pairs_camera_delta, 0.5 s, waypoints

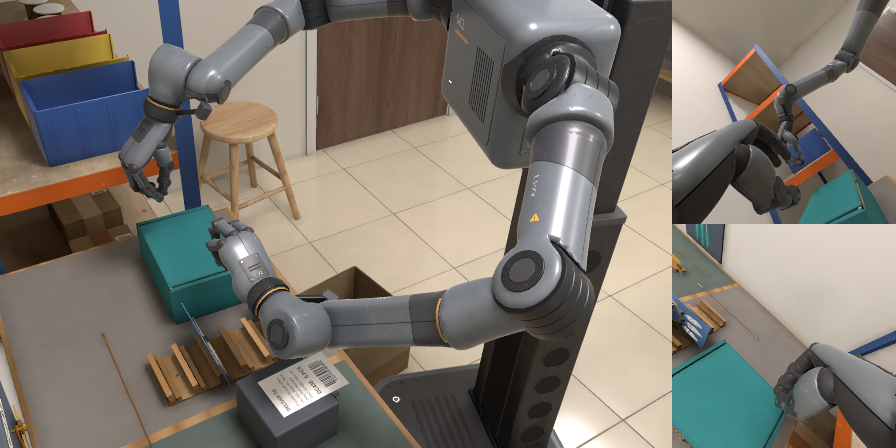R -317 -60 1234, 14 72 68, -79 49 -36, 0, tips 16 43 122, 24 54 125, 6 51 125, -13 51 121. L -174 43 1115, -52 -2 86, 30 93 20, 36, tips 17 -20 124, 26 -73 125, 6 -73 124, -13 -40 66. Base. Camera 1677, 3 -80 -60

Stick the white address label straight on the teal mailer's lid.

R: position x=-29 y=+19 z=-20 rotation rx=+2.0 ry=-0.1 rz=-2.7 thumb thumb_x=+0 thumb_y=+1 thumb_z=-1 index index_x=+0 index_y=-1 index_z=-1 middle middle_x=+0 middle_y=+0 middle_z=+0 ring ring_x=+0 ring_y=+0 ring_z=+0 | L: position x=+68 y=+32 z=-52 rotation rx=+13.4 ry=-13.5 rz=+0.3 grip=+1 thumb thumb_x=+0 thumb_y=+0 thumb_z=+0 index index_x=+0 index_y=+0 index_z=+0 middle middle_x=+0 middle_y=+0 middle_z=+0 ring ring_x=+0 ring_y=+0 ring_z=+0 | base forward=+0 left=+0 turn_left=+0.0
